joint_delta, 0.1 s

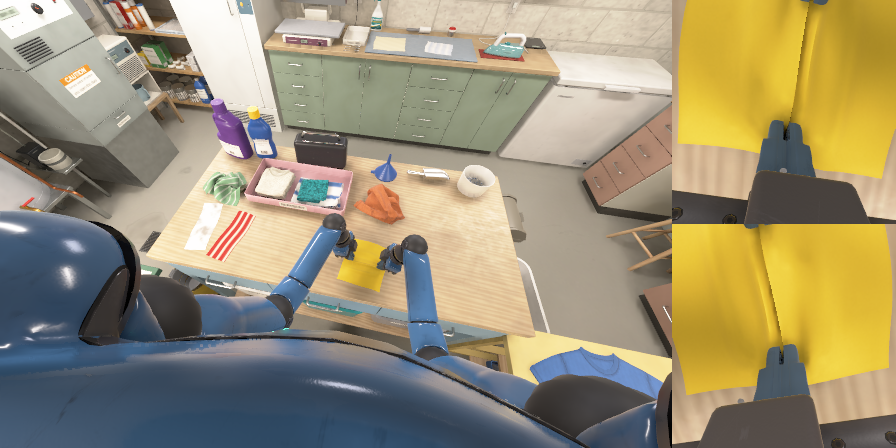R joints -9 2 92 17 -90 -74, 452 -90 17, 3 30 -95, 99 -10 0, 2. L joints -16 8 85 17 -89 -79, 467 36 17, -2 -29 -96, -99 10 -1, 3. Torso joints 839. Base. Camera 97 15 851, 52 11 -85, 21 -98 0

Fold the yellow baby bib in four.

R500499516500486505498 L499499515500486505503 B500500500
